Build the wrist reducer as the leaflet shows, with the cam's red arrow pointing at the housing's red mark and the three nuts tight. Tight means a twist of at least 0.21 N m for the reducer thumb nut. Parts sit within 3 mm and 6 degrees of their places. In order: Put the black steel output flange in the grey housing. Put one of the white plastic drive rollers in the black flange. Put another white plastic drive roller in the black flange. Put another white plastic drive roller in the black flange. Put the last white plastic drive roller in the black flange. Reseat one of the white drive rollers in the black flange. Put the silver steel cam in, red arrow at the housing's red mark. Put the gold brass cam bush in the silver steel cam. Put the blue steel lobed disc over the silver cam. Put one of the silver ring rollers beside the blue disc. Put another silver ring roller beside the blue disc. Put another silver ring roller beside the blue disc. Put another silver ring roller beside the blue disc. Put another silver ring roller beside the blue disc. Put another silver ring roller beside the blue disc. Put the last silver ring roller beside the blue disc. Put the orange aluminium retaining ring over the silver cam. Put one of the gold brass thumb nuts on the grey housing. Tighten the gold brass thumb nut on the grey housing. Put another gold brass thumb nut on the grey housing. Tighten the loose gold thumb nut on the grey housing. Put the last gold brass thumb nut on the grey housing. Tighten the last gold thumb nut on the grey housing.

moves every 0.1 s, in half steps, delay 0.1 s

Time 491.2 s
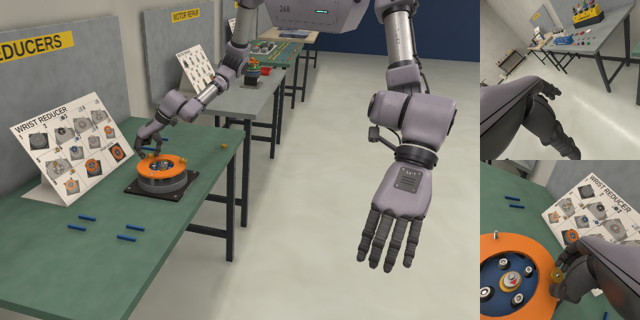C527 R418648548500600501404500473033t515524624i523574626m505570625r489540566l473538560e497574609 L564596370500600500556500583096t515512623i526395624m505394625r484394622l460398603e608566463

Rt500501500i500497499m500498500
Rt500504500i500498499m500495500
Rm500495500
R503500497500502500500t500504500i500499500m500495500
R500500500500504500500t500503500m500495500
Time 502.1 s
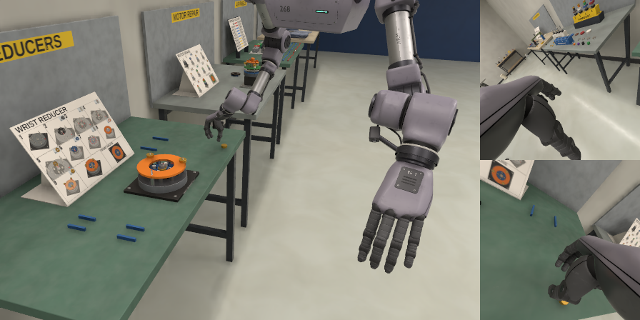C527 R479655607500600500419500559036t515521624i523572625m505572625r489540566l473538560e542549635 L565596370500600500556500583096t515512623i526395624m505394625r484394622l460398603e608566463

R541528541500484500500
R523526522498490500500
R506514508
hold
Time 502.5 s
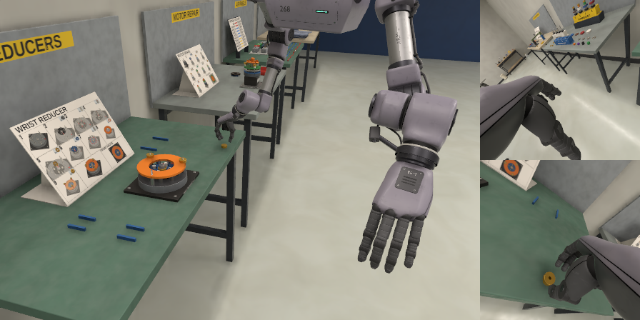C527 R487660615500600500413500550036t515521624i523572625m505572625r489540566l473538560e543547636 L565596370500600500556500583096t515512623i526395624m505394625r484394622l460398603e608566463

hold
R493516496
R487530493
R489534493
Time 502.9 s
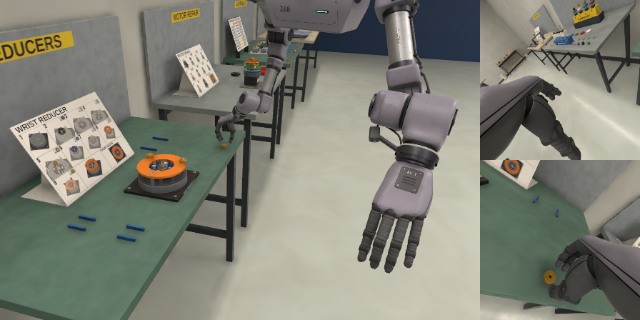C527 R487662615500600500413500550036t515521624i523572625m505572625r489540566l473538560e542548636 L565596370500600500556500583096t515512623i526395624m505394625r484394622l460398603e608566463

R497530497
R500518500
hold
hold
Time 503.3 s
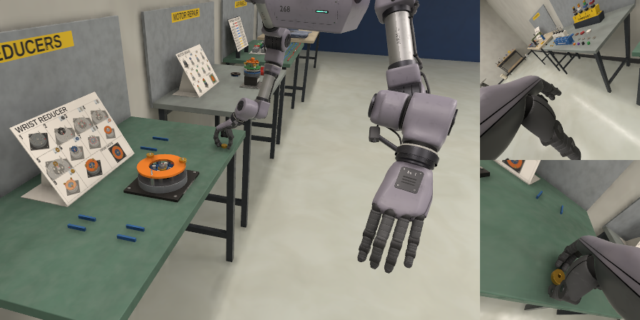C527 R486668614500600500413500550036t515521624i523572625m505572625r489540566l473538560e540553632 L565596370500600500556500583096t515512623i526395624m505394625r484394622l460398603e608566463

Rt500501500i500499500m500499500
Rt500505500i500495500m500496500
hold
Ri500495500m500496500
Rt500504500i500495500m500496500
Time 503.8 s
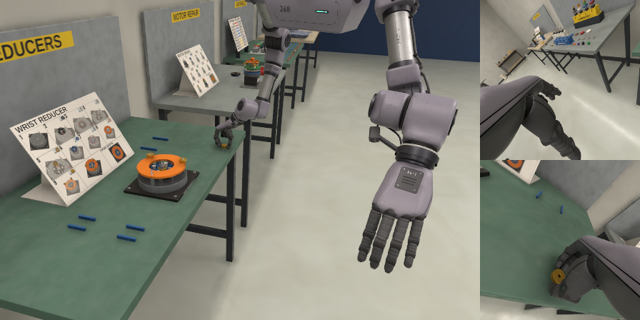C527 R486668614500600500413500550029t515525624i522568625m505569625r489540566l473538560e540553633 L565596370500600500556500583096t515512623i526395624m505394625r484394622l460398603e608566463

Ri500495500m500496500
Rt499504500i500495500m500496500
Rt500499500i500500499m500496500
Rt500503500i500499500m500499500
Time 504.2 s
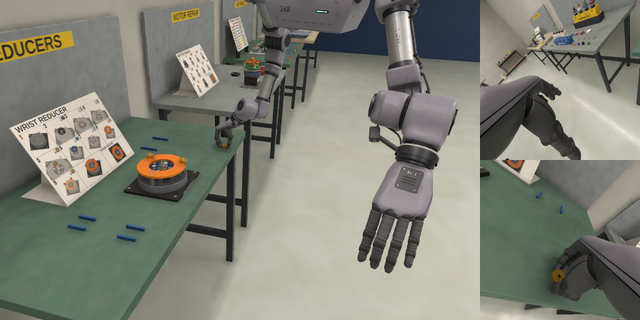C527 R486668614500600500413500550023t515526625i522564625m505564625r489540566l473538560e540553633 L565596370500600500556500583096t515512623i526395624m505394625r484394622l460398603e608566463

Rt501507498i500497499m500498499r500501498l500500498
R499498498t501509498i500496499r500500497
R493484486502494500500t500506498i500497499m500499499l500500497
R483468471502486500500t500506499i500496499m500497499r500500497
R469460449500476500500r500500497l500500498
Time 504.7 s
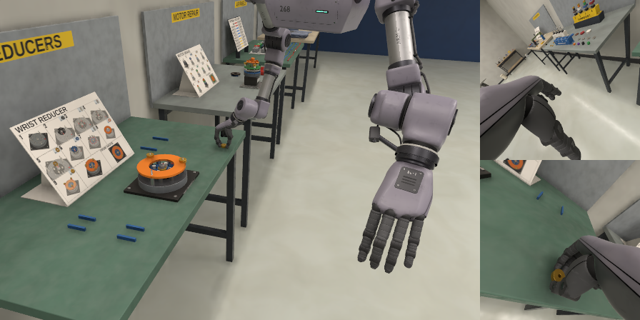C527 R485665612500600500412500547021t515528624i522564625m505565625r489540563l473538557e541552633 L565596370500600500556500583096t515512623i526395624m505394625r484394622l460398603e608566463

R458462430500468500500l500500498
R452464420500464500500t501507498r500501497l500500498
R452466418500462500500l500500498
R454470420500464500500m500496499l500501498
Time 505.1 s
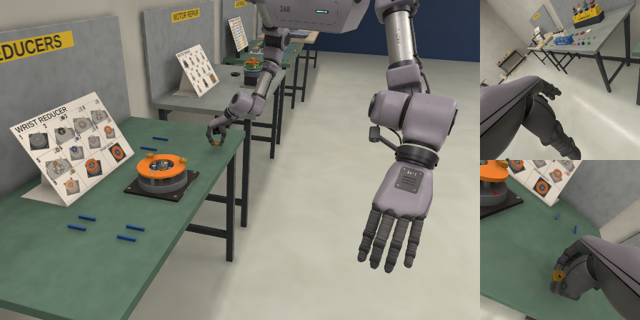C527 R477658599500600501404500528020t515529624i522563625m505565625r489540560l473538555e539552633 L565596370500600500556500583096t515512623i526395624m505394625r484394622l460398603e608566463

R454472420498464500500r500501498
R452472418498464500500l500501499
R452472420500464500500t500507499l500501499
R454474420500464502500i500496499
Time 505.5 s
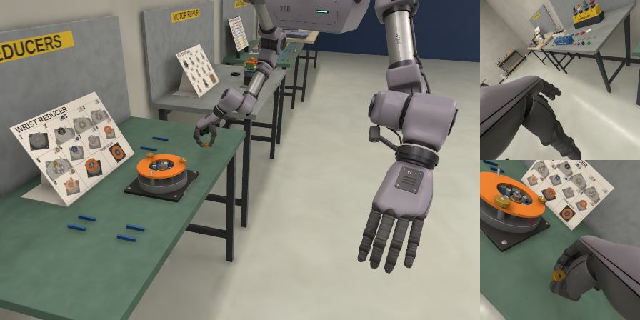C527 R467652582500600500400500501020t516529624i522563625m505565625r488542558l473539553e535556631 L565596370500600500556500583096t515512623i526395624m505394625r484394622l460398603e608566463

R454476420500462502500l500501499
R454476420500464500500t501508498
R454476420500464500500m500496498r500501499
R452478420500462500500t501509498l500500499
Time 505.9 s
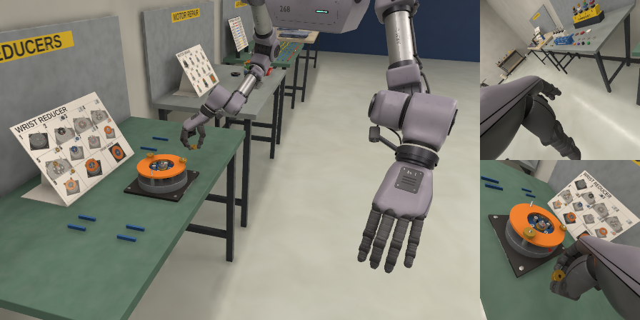C527 R455646562500600500405500470020t515529624i522562625m505565625r488542557l472540552e526565625 L565596370500600500556500583096t515512623i526395624m505394625r484394622l460398603e608566463

R453478422500464500500
R452478420500464500500
R456480421500464500500
R454482420500464500500
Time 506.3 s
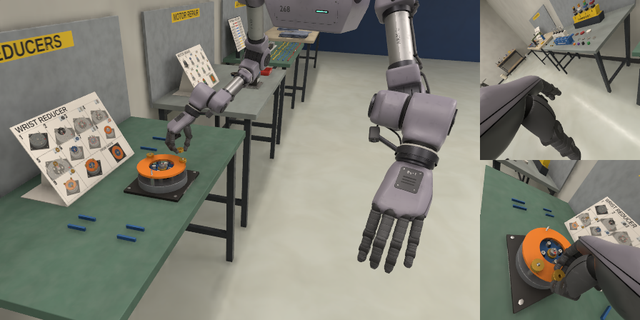C527 R445641545500600500416500445020t515529624i522563625m505565625r488543556l472540551e515572616 L565596370500600500556500583096t515512623i526395624m505394625r484394622l460398603e608566463

R453484422500464500500
R453486422500464500500
R454490420500464500500
R457498425500466500500
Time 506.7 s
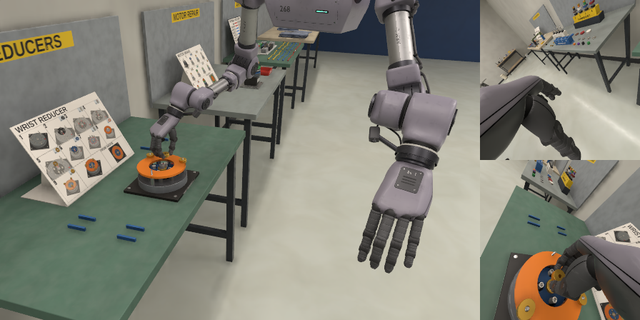C527 R436639529500600500432500427020t515529624i522563625m505565625r488543556l472540551e505576607 L565596370500600500556500583096t515512623i526395624m505394625r484394622l460398603e608566463

R461506435500470500500
R473516458500480500500
R488522483500490500500
R499516496
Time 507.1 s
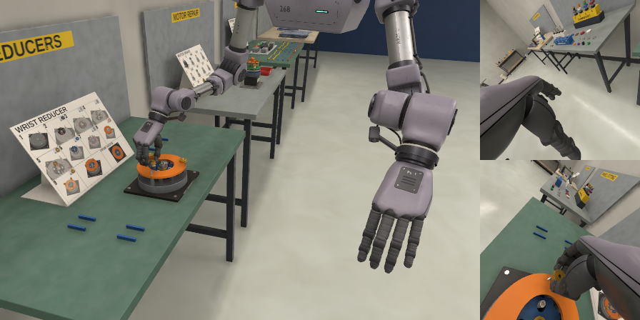C527 R428641515500600501450501414020t515529624i522563625m505565625r488543556l472540551e494578594 L565596370500600500556500583096t515512623i526395624m505394625r484394622l460398603e608566463

hold
hold
hold
hold
hold
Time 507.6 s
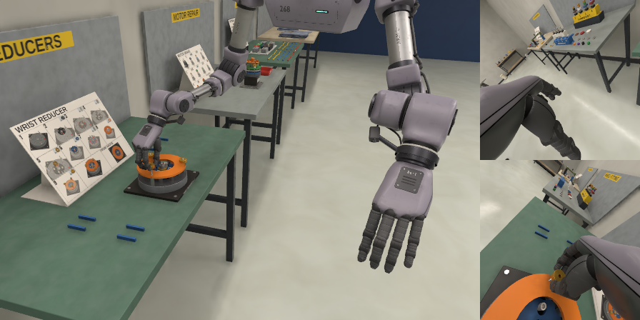C527 R428642515500600501450500413020t515529624i522563625m505565625r488543556l472540551e494579594 L565596370500600500556500583096t515512623i526395624m505394625r484394622l460398603e608566463

R500502498
R503502497
R503506497
R502512500
R500518502
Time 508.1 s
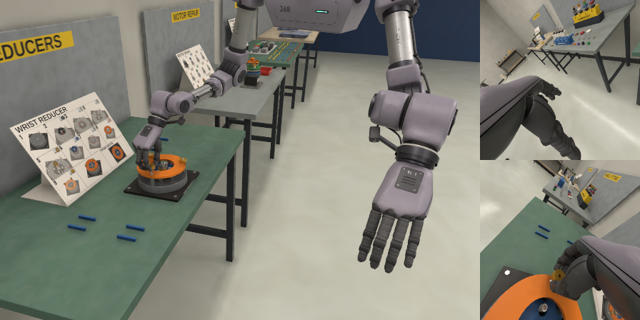C527 R428643515500600501450500413020t515529624i522563625m505565625r488543556l472540551e494579593 L565596370500600500556500583096t515512623i526395624m505394625r484394622l460398603e608566463

R498518501
R498516501
R498510501
hold
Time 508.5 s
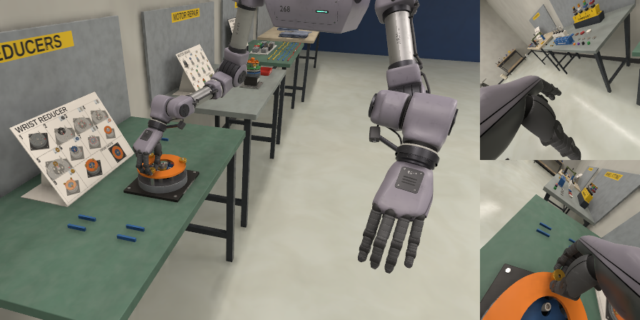C527 R428647515500600501450500413020t516529624i522563625m505564625r488543556l472540551e494579591 L565596370500600500556500583096t515512623i526395624m505394625r484394622l460398603e608566463

R498502501
hold
R498502501500500500500t499508498r500500499
R498500501500504500500
R498500501500524500500
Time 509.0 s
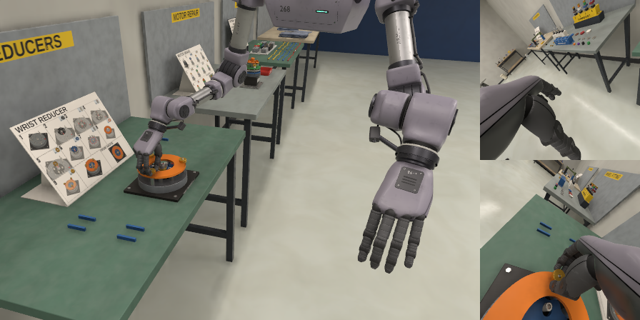C527 R428647515500600500449500414020t516529624i522563625m505564624r488543556l472540551e495579591 L565596370500600500556500583096t515512623i526395624m505394625r484394622l460398603e608566463

R498502501500548500500
R498502501500574500500
R498502501502594500500
R498502501502604500500
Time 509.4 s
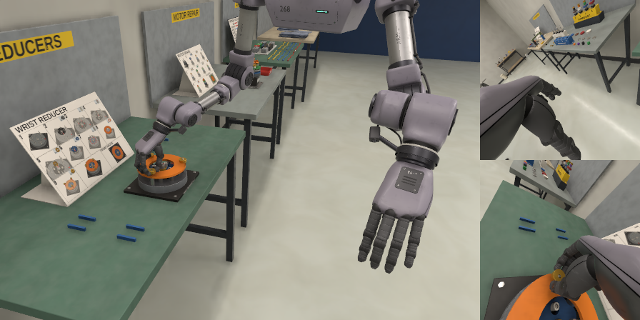C527 R428647514501600500413501450020t515529624i522562625m505564625r488543555l472540551e504581584 L565596370500600500556500583096t515512623i526395624m505394625r484394622l460398603e608566463

R500502502501606502500
R500502502501606502500
R500502502502608500500
R500502502502612500500
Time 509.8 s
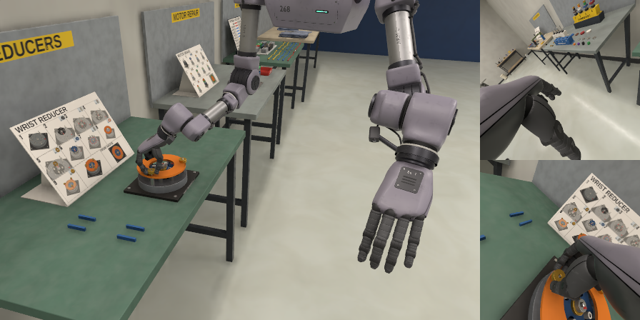C527 R428647514501600499401501517020t515529624i522562625m505565625r488543555l472540551e507582572 L565596370500600500556500583096t515512623i526395624m505394625r484394622l460398603e608566463

R500502502502610500500
R500502502502608499500
R501500502502608499500
R501500502502610499500
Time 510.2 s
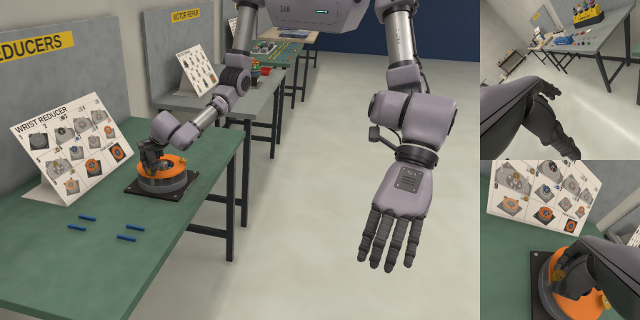C527 R427647515499600499454501589020t514529624i522562625m505565625r488543555l472540551e494576548 L565596370500600500556500583096t515512623i526395624m505394625r484394622l460398603e608566463

R501500502502606499500
R502500500500592498500
R502500500500570498500
R502500499500540498500
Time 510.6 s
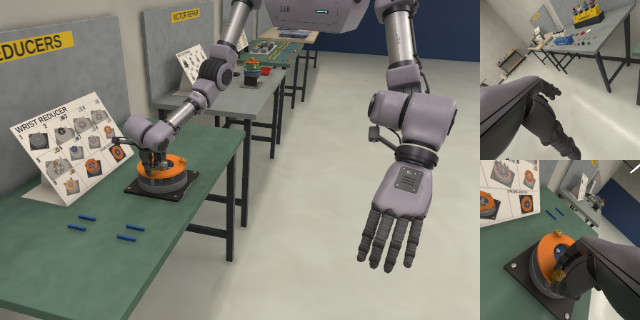C527 R427647515499600500519500598020t514529624i522562625m505565625r488543555l472540551e480567537 L565596370500600500556500583096t515512623i526395624m505394625r484394622l460398603e608566463

R502500499
R502500499499502498500
hold
hold
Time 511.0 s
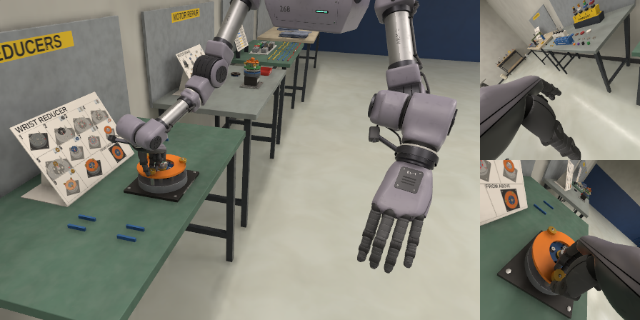C527 R427647515500600500525500597020t515529624i522563625m505565625r488543555l472540551e478566536 L565596370500600500556500583096t515512623i526395624m505394625r484394622l460398603e608566463

R502500499500498500500t501507498m500496499
R502500499500492500500t500503500i500499500m500499500
R502502499500478500500t500499500i500501500m500501500
R502502499500462500500
R502502499500434500500t500499500i500501500m500501500
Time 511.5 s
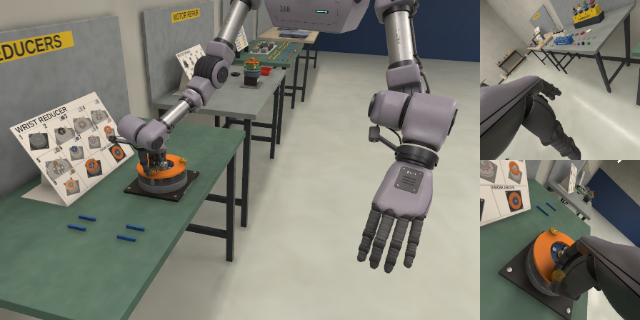C527 R427647515500600500514500599022t515528625i522564625m505566625r488543555l472540551e482568538 L565596370500600500556500583096t515512623i526395624m505394625r484394622l460398603e608566463

R500502498500412500500t500499500m500501500
R502502499500400500500t500497500i500502500m500503500
R502500500500396500500i500502500m500503500
R502500500500396500500i500502500
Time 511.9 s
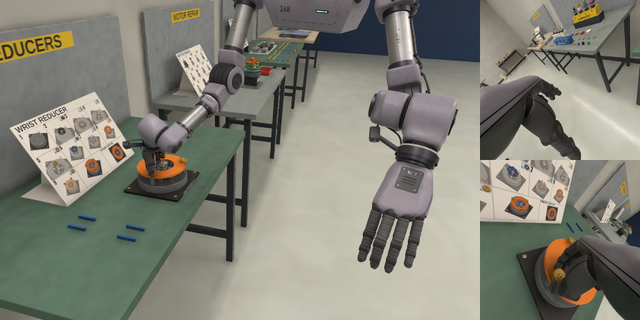C527 R427647515501600500452500587027t515526625i522566626m505568625r488543555l472540551e496577550 L565596370500600500556500583096t515512623i526395624m505394625r484394622l460398603e608566463

R500500500500396502500i500502500r500499503l500499502
R500498500498396501500i500502500r500498506l500499504
R500498502498398501500r500497507l500499505
R500498502498396501500r500498506l500499505
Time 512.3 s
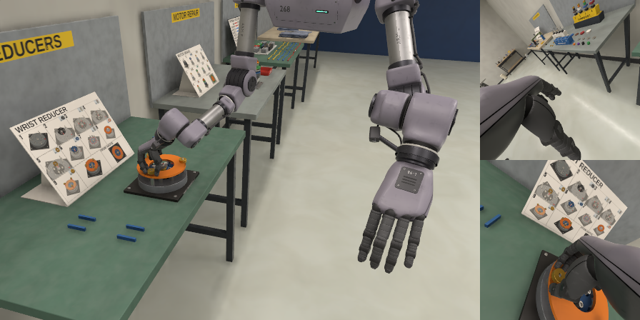C527 R428647514501600501408501539030t515525625i522568626m505569625r488542558l473539553e504581563 L565596370500600500556500583096t515512623i526395624m505394625r484394622l460398603e608566463

R501498502498398501500r500499505l500499504
R501498502498398501500r500500503l500499503
R500498502498398501500
R498498501498398501500
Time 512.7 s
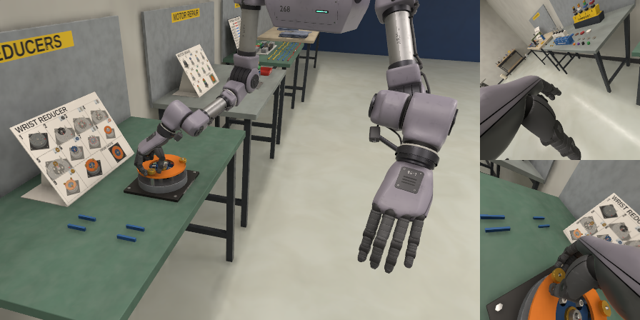C527 R428648515501600501411501455030t515524625i522569626m505569625r489540565l473537559e504581584 L565596370500600500556500583096t515512623i526395624m505394625r484394622l460398603e608566463

R498498501498398500500
R498498501498396500500
R498496501498400500500
R498496500498396500500
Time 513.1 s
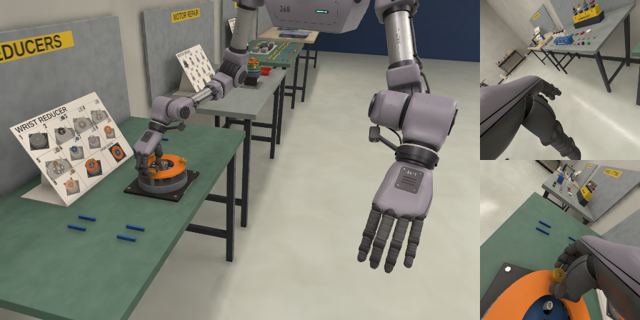C527 R428648515500600501457501410030t515524625i522569626m505569625r489540566l473537559e493579592 L565596370500600500556500583096t515512623i526395624m505394625r484394622l460398603e608566463

R498496500499396498500
R498496500499398498500
R498496501499400498500
R498496500499416498500
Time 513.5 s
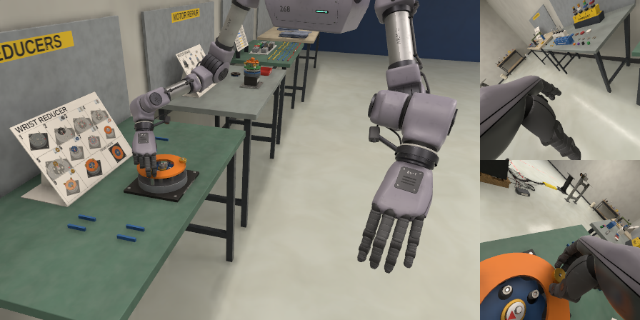C527 R428648515499600501540501408030t515524625i522569626m505569625r489540566l473537559e472573584 L565596370500600500556500583096t515512623i526395624m505394625r484394622l460398603e608566463

R498496500499438498500
R500498500500466498500
hold
hold
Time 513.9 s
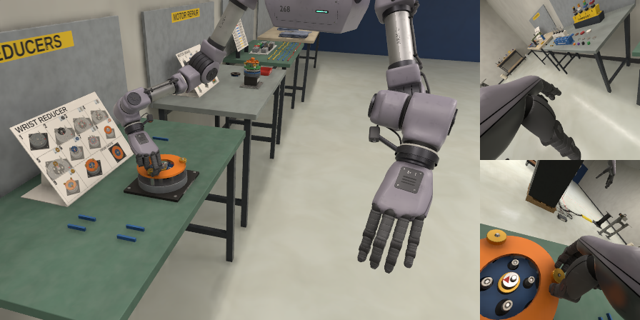C527 R428647515500600500571500430030t515524625i522569626m505569625r489540566l473537559e468571575 L565596370500600500556500583096t515512623i526395624m505394625r484394622l460398603e608566463

hold
R498500500t500503500i500497500m500499500
R498502500500502500500t500506500i499494500m500495500
R500502500500506500500
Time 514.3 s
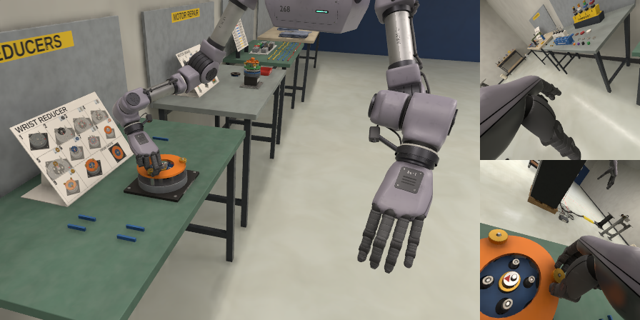C527 R428647515500600500571500430026t515527625i522567626m505568625r489540566l473537559e468571575 L565596370500600500556500583096t515512623i526395624m505394625r484394622l460398603e608566463

R500500500500512500500t500505500i499494500m500495500
R500500500500526500500t500500499i500499499m500495500
R500500500500546500500t501504499i500497499m500499500
R500502500500574500500t501508498i500495499m500498499r500500499l500500499
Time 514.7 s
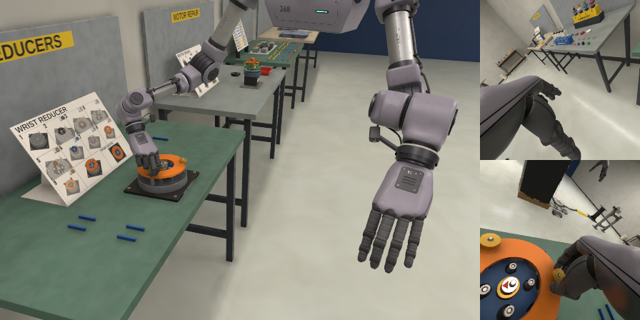C527 R428647515500600500555500416022t515527625i522565625m505564626r489540566l473537559e470573581 L565596370500600500556500583096t515512623i526395624m505394625r484394622l460398603e608566463

R500502502500596502500t501511498i499494499m500497498r500500497l500500497
R502500500500608502500
R502500500500612502500m500496498r500500497
R500500498500608502500r500500497l500500498
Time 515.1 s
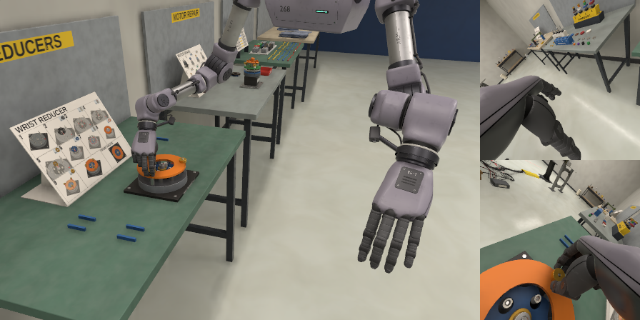C527 R428647515501600501492501400021t514529625i522565626m505565625r489540563l473537557e481575592 L565596370500600500556500583096t515512623i526395624m505394625r484394622l460398603e608566463

R500500498500606502500l500500498
R500500498500604502500r500500497l500500498
R500502498501606502500r500501497l500501498
R499502498501606502500
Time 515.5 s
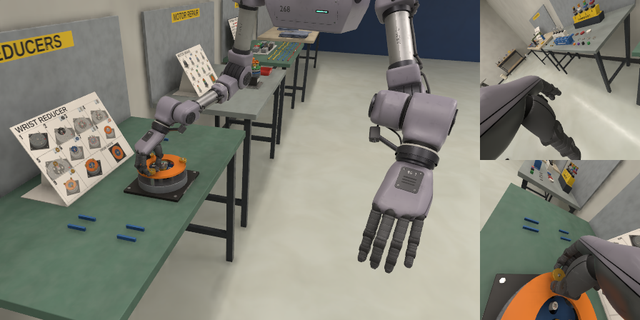C527 R428647515502600500417501444021t514529625i522564626m505565625r489540559l473538554e502581586 L565596370500600500556500583096t515512623i526395624m505394625r484394622l460398603e608566463

R499500498501610502500t502509498r500501498l500501498
R498500500503608503500
R499500498503612503500
R498500500504612501500r500501499l500501499
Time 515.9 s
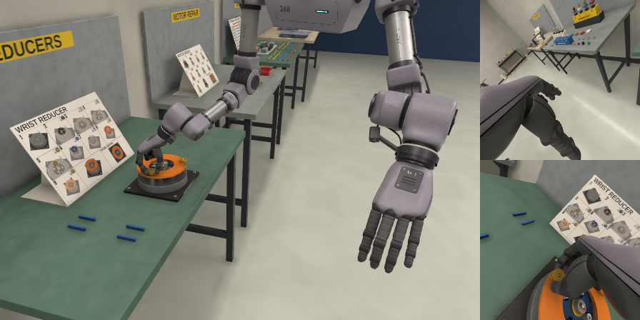C527 R428647515501600499401501513021t514529625i522564626m505565625r488541557l473539552e507582573 L565596370500600500556500583096t515512623i526395624m505394625r484394622l460398603e608566463

R498500500502608500500
R498500500502608500500
R498500500502610499500
R498498500502612499500
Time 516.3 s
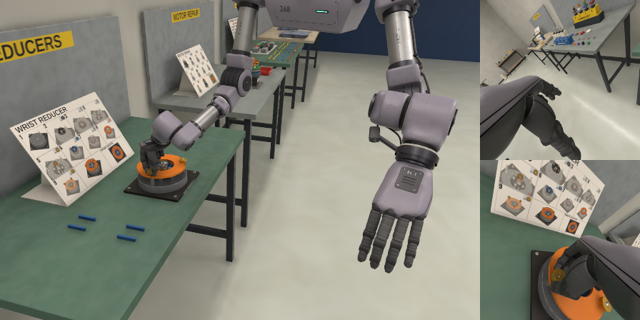C527 R427648515500600499451501587020t514529625i522563626m505565625r488542556l472539551e495576549 L565596370500600500556500583096t515512623i526395624m505394625r484394622l460398603e608566463

R500498500502610499500
R500498500503594497500
R500498500503572497500
R500498500500544498500
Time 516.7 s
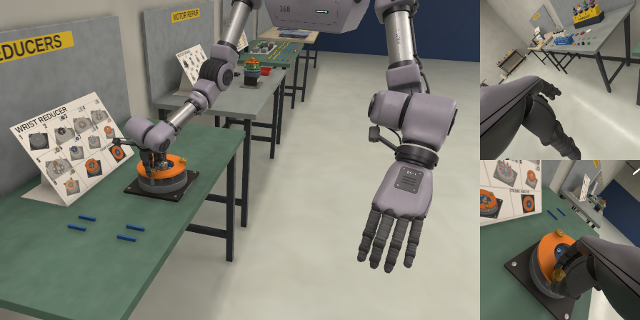C527 R427648515499600500517500598020t514529625i522564626m505565625r488542556l472539551e480567537 L565596370500600500556500583096t515512623i526395624m505394625r484394622l460398603e608566463

R500498500500518498500
hold
hold
R500498500500498500500t502508498i500496499r500501500l500501499
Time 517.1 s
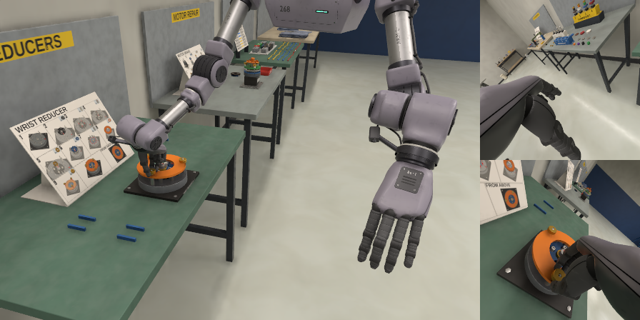C527 R427647515500600500525500597020t514529625i522564626m505565625r488542556l472539551e478565536 L565596370500600500556500583096t515512623i526395624m505394625r484394622l460398603e608566463

R500498500500494500500t501503499i500498499m500498499
R500498498500480500500t500499500i500501500m500501500r500499500l500499500
R500498498500462500500r500499500l500499501
R500500498500434500500i500501500m500501500
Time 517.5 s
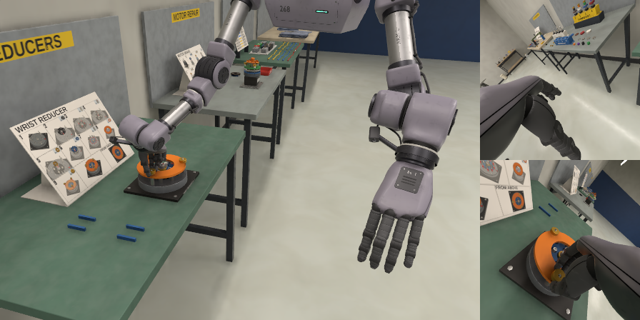C527 R427647515500600500510500600023t515528625i522565626m505566625r488542556l472539551e481568538 L565596370500600500556500583096t515512623i526395624m505394625r484394622l460398603e608566463

R500502498500410500500t500499500i500501500m500501500
R504502501500402500500t500497500i500502500m500503500
R502502500500400500500t500495500i500504500m500505500
R502502500500398502500t500496500m500503500
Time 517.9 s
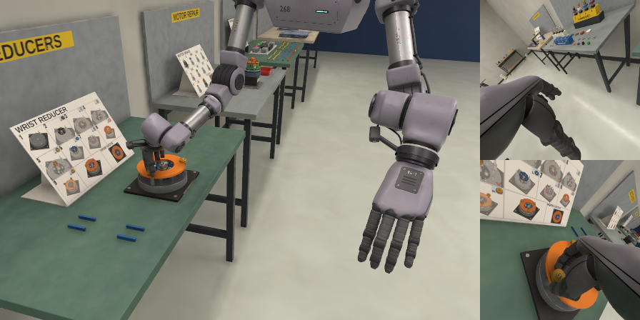C527 R427647515501600500442500582028t515525625i522567626m505569625r488542556l472539552e496577550 L565596370500600500556500583096t515512623i526395624m505394625r484394622l460398603e608566463

R502500500498400501500t500498500m500501500r500499504l500499503
R502500500498400501500m500499500r500499505l500499505
R500500502500396502500t500501499m500498500r500499505l500498505
R501502502500396502500m500499500r500499506l500499505
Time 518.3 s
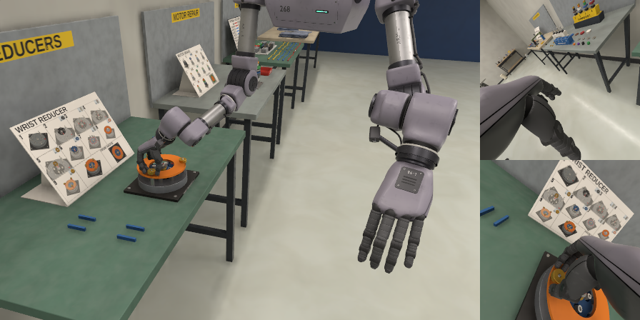C527 R428647515501600501402500520032t515523625i523570626m505570625r489541561l473538556e506581568 L565596370500600500556500583096t515512623i526395624m505394625r484394622l460398603e608566463

R502502500498398500500t500501500
R500500500498400500500
R498498501496400499500i500499499r500500502
R500498502496400499500
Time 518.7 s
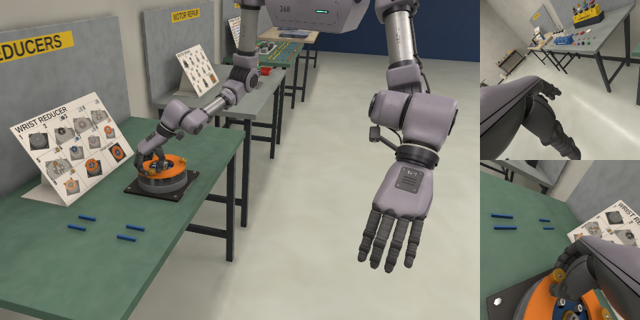C527 R428648515500600502411501455031t515524624i523570626m505569625r489540565l473537559e506582581 L565596370500600500556500583096t515512623i526395624m505394625r484394622l460398603e608566463

R500500502498398500500
R500500502498398500500
R498498501499396498500
R498496500499398498500
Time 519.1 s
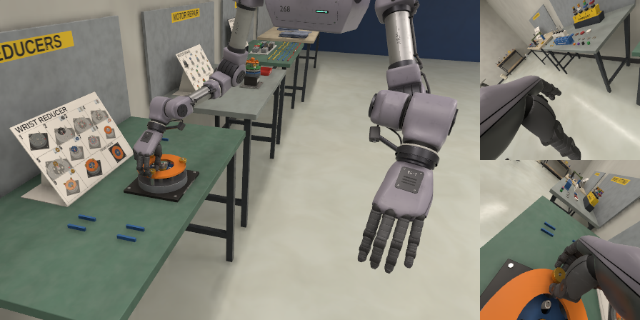C527 R428648515499600502467501406030t515524625i522569625m505569625r489540566l473537559e493579592 L565596370500600500556500583096t515512623i526395624m505394625r484394622l460398603e608566463

R498498500499400496500
R498498500499400496500
R496496499499402496500
R498496500499418496500
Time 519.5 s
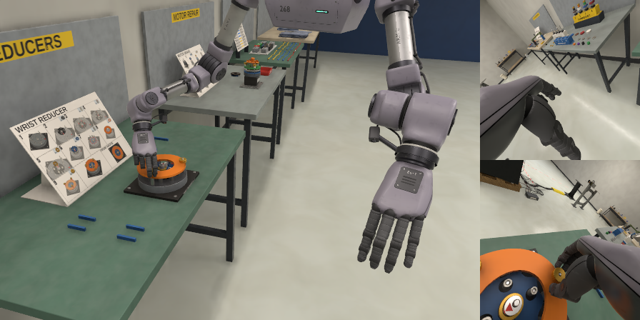C527 R428648516499600501548501412030t515524625i522569625m505569625r489540566l473537559e472573583 L565596370500600500556500583096t515512623i526395624m505394625r484394622l460398603e608566463

R500496498499438496500
R502500500500466498500
R500500500500488498500
R500500500500498498500
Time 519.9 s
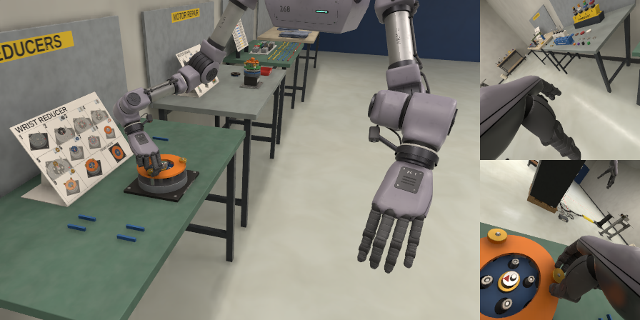C527 R428647515500600500572500431030t515524625i522569625m505569625r489540566l473537559e468571575 L565596370500600500556500583096t515512623i526395624m505394625r484394622l460398603e608566463

hold
R500500500
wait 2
R501502502
hold
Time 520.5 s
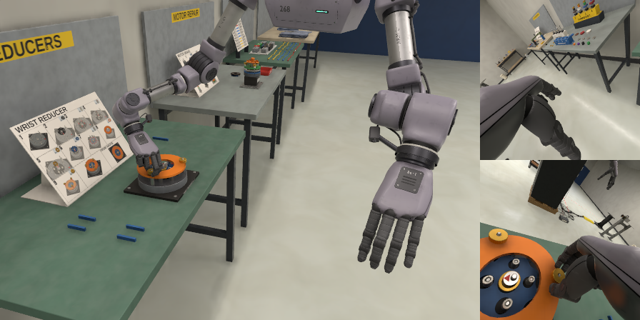C527 R428647515500600500572500430030t515524625i522569625m505569625r489540566l473537559e468571575 L565596370500600500556500583096t515512623i526395624m505394625r484394622l460398603e608566463

R500500500
hold
hold
Rt500504500i500498500m500497500
